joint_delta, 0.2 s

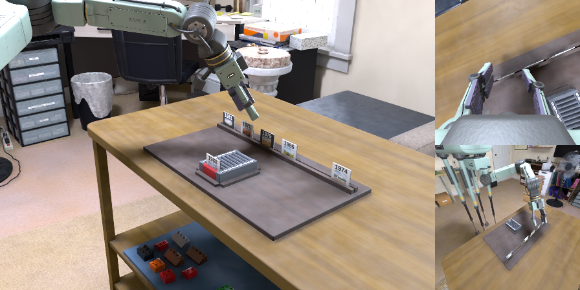R joints -29 108 96 92 -90 -57 -25, 853 -227 102, 44 -26 -86, -65 -75 -10, 58. Torso joints 618. Camera -72 -771 491, 75 51 -42, 57 -82 0

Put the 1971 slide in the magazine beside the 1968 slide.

R485485504514545538386500
